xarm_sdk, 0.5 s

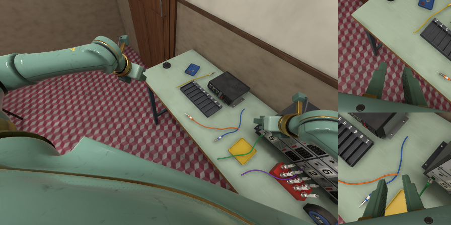R 451 -248 976, 52 14 -84, 29 -96 1, 26. L 454 276 1044, 56 -6 -83, -11 -99 0, 27. Base. Camera 107 22 1431, 49 17 -86, 33 -94 0
right.set_servo_cartesian([451.0, -248.5, 975.7, 179.1, -32.3, 17.1])
right.set_gripper_position(203)
left.set_servo_cartesian([454.3, 276.2, 1044.5, 179.9, -34.1, -6.0])
left.set_gripper_position(210)
base.move(0.0, 0.0, 0.0)

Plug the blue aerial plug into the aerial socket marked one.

right.set_servo_cartesian([462.2, -211.4, 976.2, 179.4, -32.3, 54.2])
left.set_servo_cartesian([454.6, 276.4, 1044.3, 179.9, -34.1, -6.0])
base.move(0.0, -0.1, 0.0)
